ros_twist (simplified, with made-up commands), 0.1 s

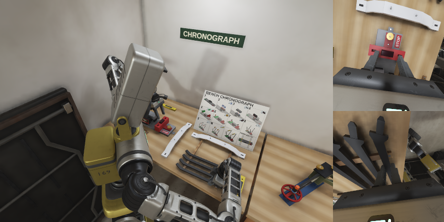R 423 -98 20, -24 24 -94, -71 -71 0, 14. L 279 412 126, 22 -27 -94, -77 -64 0, 52. Base. Camera 63 -502 886, 22 76 -61, 96 -28 -1

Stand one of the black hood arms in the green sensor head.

right_twist: {linear: {x: 0.003, y: 0.022, z: 0.167}, angular: {x: 0.14, y: -0.33, z: 0.34}}
right_gripper: {position: 0.000}
left_twist: {linear: {x: 0.107, y: -0.152, z: 0.107}, angular: {x: -0.32, y: -0.04, z: -0.92}}
left_gripper: {position: 0.042}
cmd_vel: {linear: {x: 0.000, y: 0.000}, angular: {z: 0.00}}
